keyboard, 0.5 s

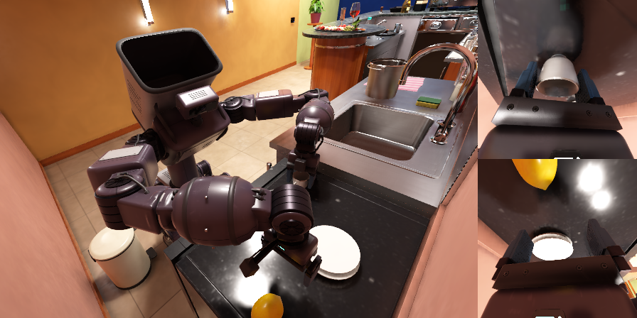R 70 475 273, 4 100 5, -71 -1 71, 94. L 171 533 599, -11 98 -18, 86 0 -50, 64. Camera 570, -5 58 82, 100 9 0

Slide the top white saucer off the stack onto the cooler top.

R> d1 L> r5 z29
